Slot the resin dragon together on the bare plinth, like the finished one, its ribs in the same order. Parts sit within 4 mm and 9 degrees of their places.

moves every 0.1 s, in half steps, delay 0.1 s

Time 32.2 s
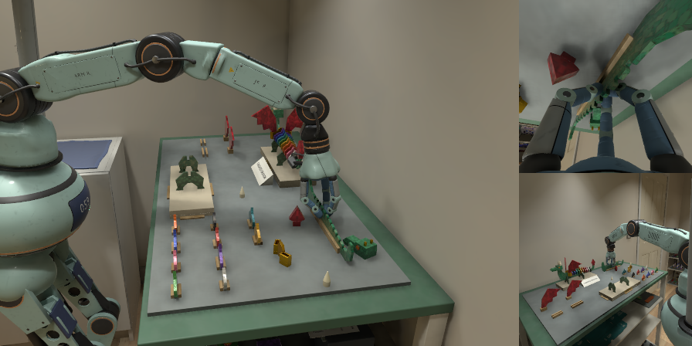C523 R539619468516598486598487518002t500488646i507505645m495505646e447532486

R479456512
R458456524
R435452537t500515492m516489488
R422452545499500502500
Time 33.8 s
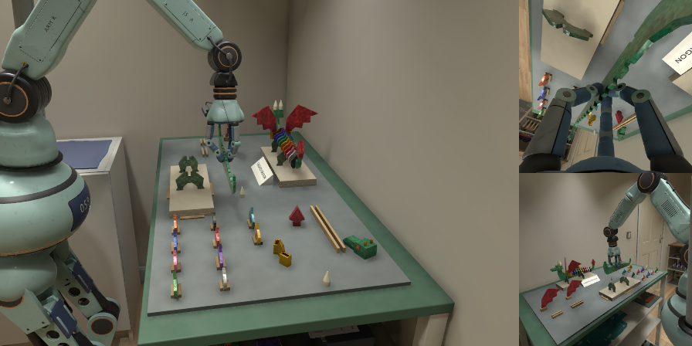C523 R475597503500598482598503518002t500488646i506505645m495504645e411479504

R410500551
R420500545
R439500535
R462500522
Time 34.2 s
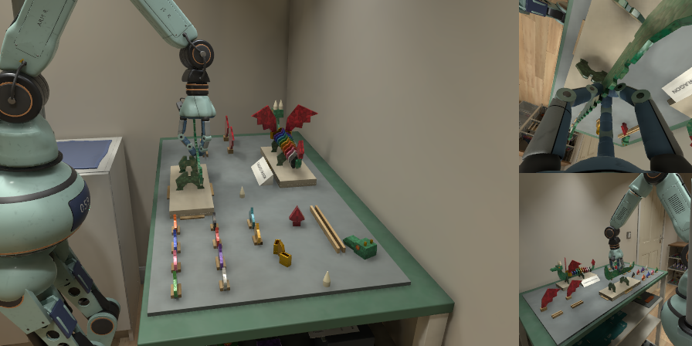C523 R456597514499598482598504518002t500488646i506505645m495504645e400473507

R482500511
hold
hold
hold
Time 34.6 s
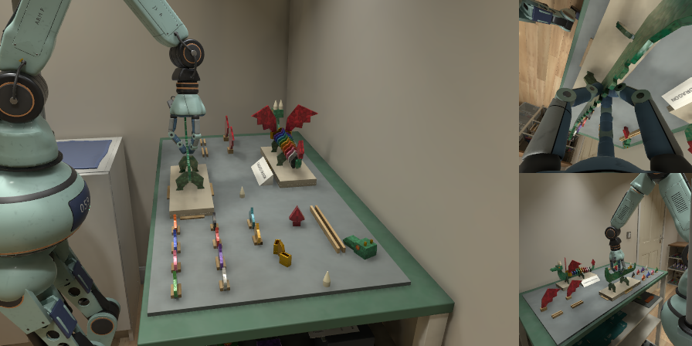C523 R451597517499598482598504518002t500488646i506505645m495504645e397471508

hold
R500506500501502498500
R498514499502502497500
R498516499
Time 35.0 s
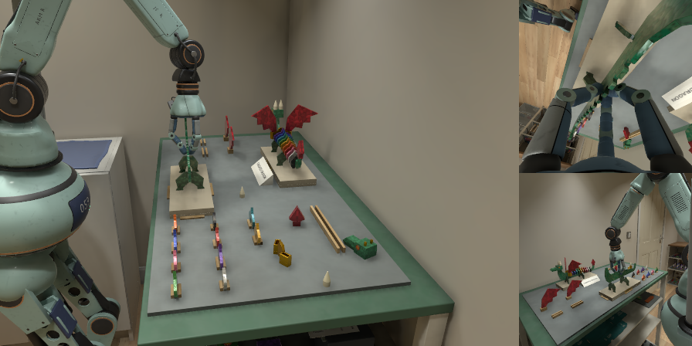C523 R451598517499598483598504517002t500488646i506505645m495504645e397472508

R498516499501500498500
R500516500
R500516500
R500518500
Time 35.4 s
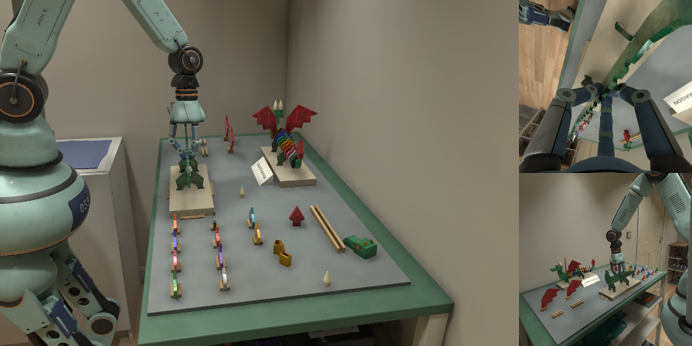C523 R451602517500599483599503517002t500488646i506505645m495504645e399473508

R500520500
R499522502
R500520500
hold
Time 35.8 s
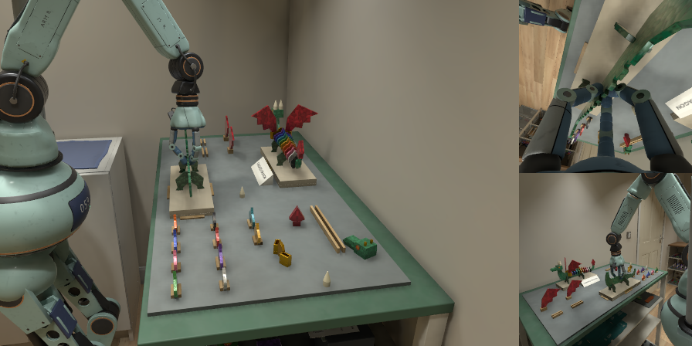C523 R451606517500599483599503517002t500488646i506505644m495505645e402474509

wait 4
R498504499t500508496i492495495m508494494
Rt500501500i499500500m501500500
Rt500498500i502501500m498501500
Rt500496500i504502500m497502500
Rt500492500i507503500m491504500
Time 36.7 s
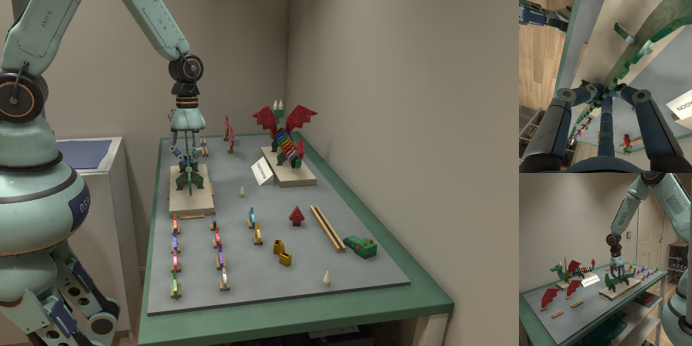C523 R451607517500599483599503517005t500487647i507506645m494506646e403475509

Rt500492500i508503501m490504500
Rt500496500i507503502m491503501
hold
R500490500t500501500
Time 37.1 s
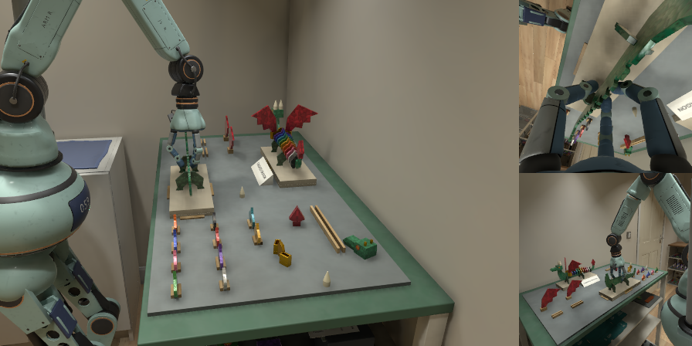C523 R451607517500599483599503517022t500479647i515509646m485510646e403475509

R500474500i501500500m499500500
R504462495t500499500i502500500m499500500
R512458484t500499500m499500500
R527468463
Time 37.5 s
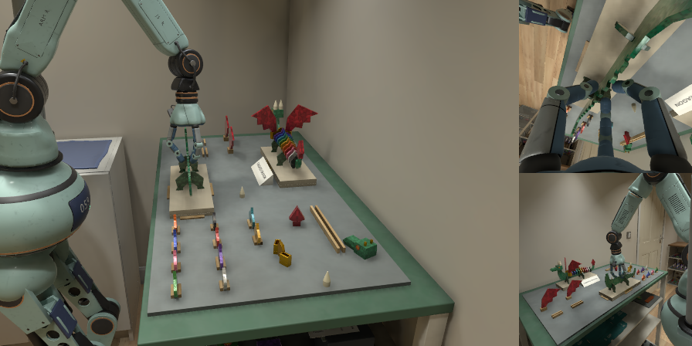C523 R451602516500599483599503517024t500479647i517510646m483510646e400473508

R545484439
R557498423
R561500418
R563500415
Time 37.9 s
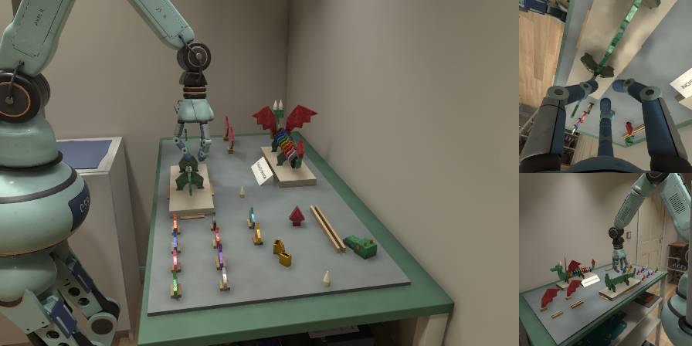C523 R459598505500599484599503517026t500479647i518510647m482510646e401473503

R563500415503496500500
R560500415506494499500
R560500415508492499500
R562500416510490500500
